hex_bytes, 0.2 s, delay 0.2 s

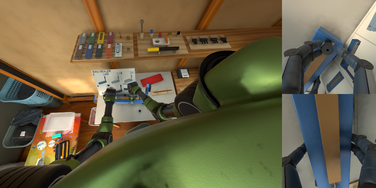R -95 954 363, -10 98 17, 3 -17 98, 81, tips 0 -50 145, 12 48 147, -12 48 147. L -269 902 369, 0 100 0, -43 0 90, 30, tips 0 24 146, 12 -23 147, -12 -23 147. Base. Head -27 66. Camera 997, 0 91 41, 100 0 0

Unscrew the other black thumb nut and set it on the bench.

80080080080080080079D800800800800800800800800800800800800800800800E218007E780080082D801800800806800800800800800
